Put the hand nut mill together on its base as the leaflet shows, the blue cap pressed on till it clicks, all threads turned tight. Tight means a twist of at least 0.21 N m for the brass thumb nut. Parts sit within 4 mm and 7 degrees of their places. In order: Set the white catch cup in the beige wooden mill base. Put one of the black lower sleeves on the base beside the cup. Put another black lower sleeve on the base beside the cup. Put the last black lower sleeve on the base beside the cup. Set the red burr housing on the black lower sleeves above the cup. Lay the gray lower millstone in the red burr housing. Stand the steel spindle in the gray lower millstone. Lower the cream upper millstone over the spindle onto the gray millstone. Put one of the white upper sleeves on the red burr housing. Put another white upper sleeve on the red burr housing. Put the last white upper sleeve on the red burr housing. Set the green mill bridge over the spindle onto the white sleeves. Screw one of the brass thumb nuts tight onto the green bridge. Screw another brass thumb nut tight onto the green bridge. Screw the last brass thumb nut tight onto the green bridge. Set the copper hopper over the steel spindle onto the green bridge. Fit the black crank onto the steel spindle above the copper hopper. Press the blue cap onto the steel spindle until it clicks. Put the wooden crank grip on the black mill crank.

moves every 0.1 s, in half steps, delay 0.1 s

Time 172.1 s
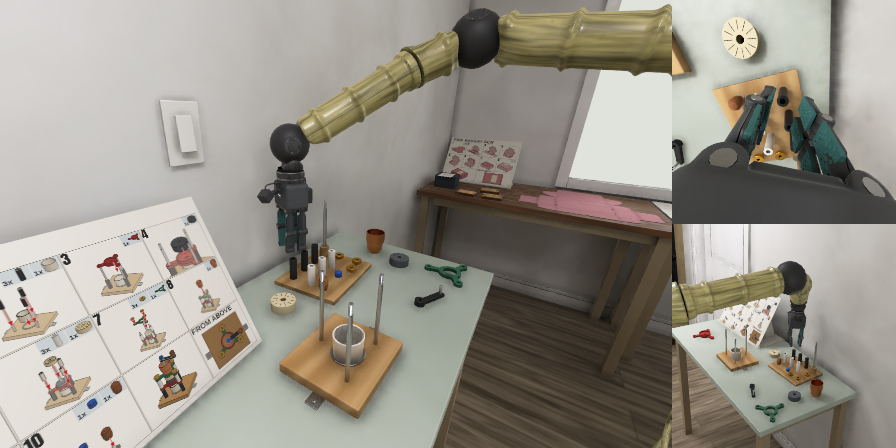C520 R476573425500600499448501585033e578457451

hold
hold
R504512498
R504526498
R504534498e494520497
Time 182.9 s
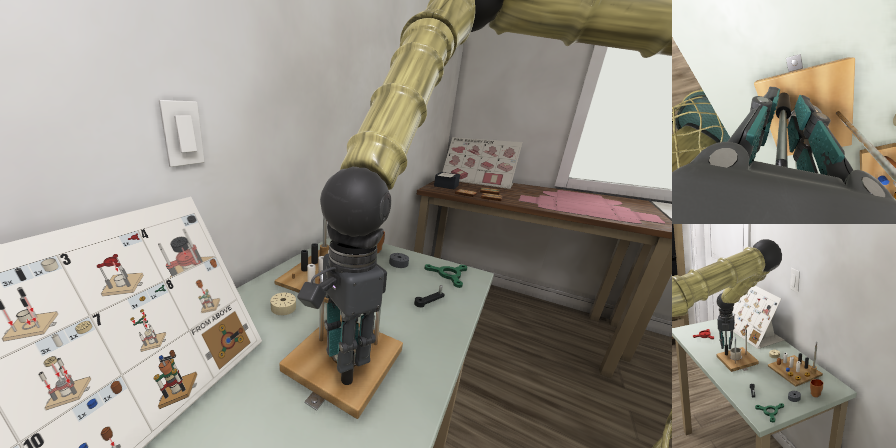C520 R509581345501600500455500589029e561446420

R500490500
R500470500
R500450498
R502436498e515466512
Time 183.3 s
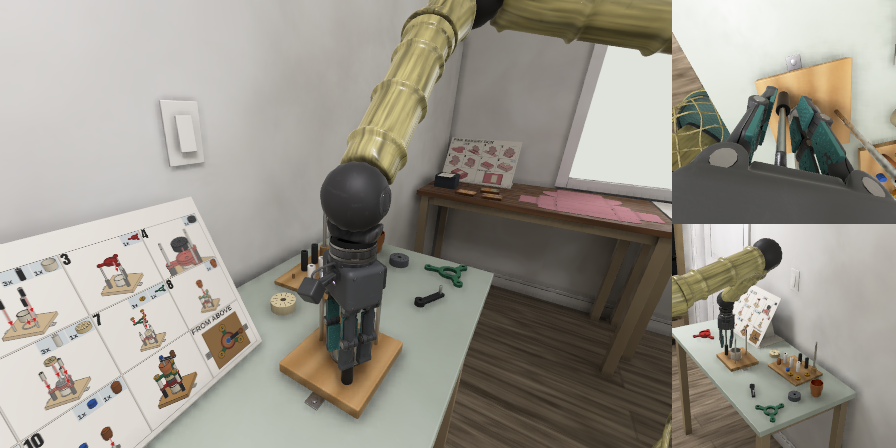C520 R509578345501600500455500589029e562444421

R502428500e520464518
R500422502e522460518
R498422504e522460518
R499422508e524462520
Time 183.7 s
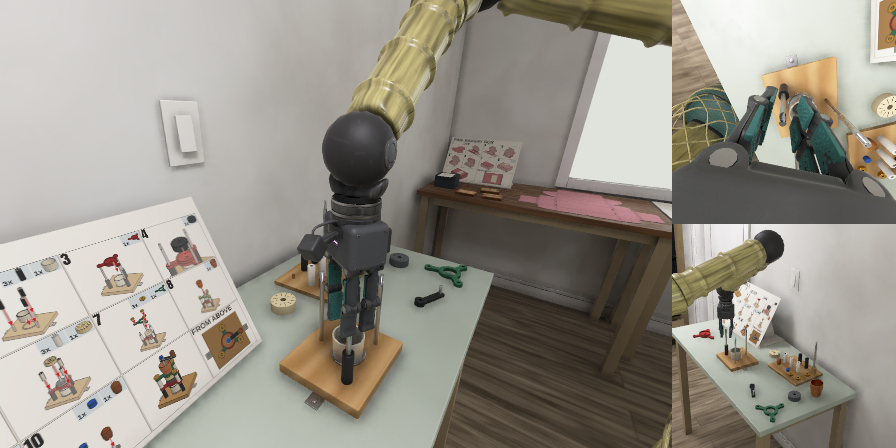C520 R509563345500600500455500589029e566435424

R498430514e524466520
R494438519502498500500e522474520
R491444525e522478522
R489452531
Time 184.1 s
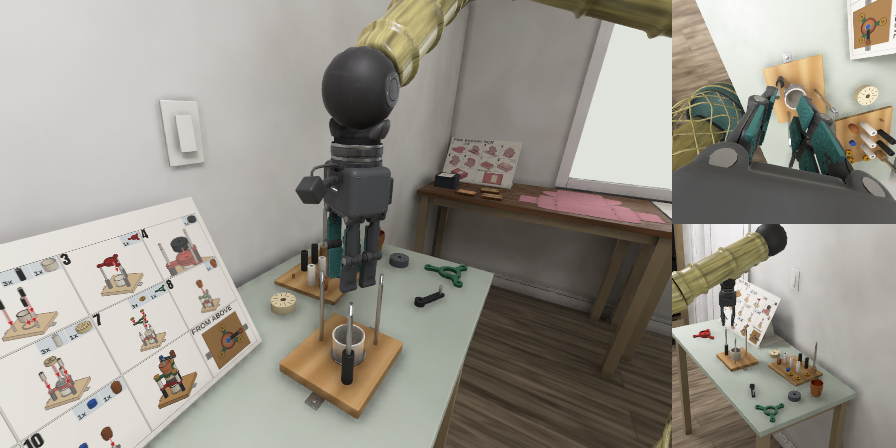C520 R508547348500600500454500589029e571427429

R490462539
R489472543500498498500
R485480550
R484488556e522508536
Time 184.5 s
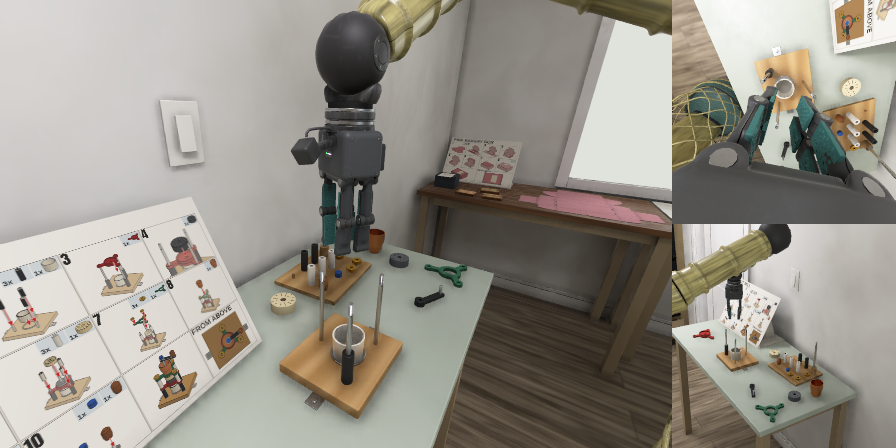C520 R506538356501600500453500588029e576424435

R484496560500498500500
R483506564
R481514568500498500503
R480522577e516526535
